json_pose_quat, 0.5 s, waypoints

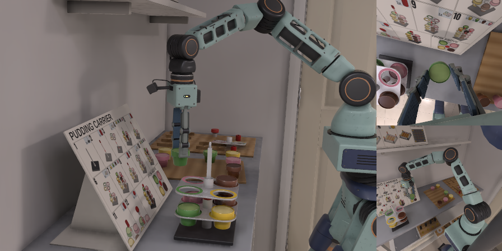R 545 221 163, 0 -1 -100, 44 -90 1, 53. Base. Camera 368 1407 474, 13 -97 -20, -99 -14 3
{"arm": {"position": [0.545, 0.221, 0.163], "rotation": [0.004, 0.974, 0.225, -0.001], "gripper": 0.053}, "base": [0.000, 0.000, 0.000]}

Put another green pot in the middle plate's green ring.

{"arm": {"position": [0.519, 0.406, 0.200], "rotation": [0.000, 0.971, 0.241, 0.001], "gripper": 0.043}}
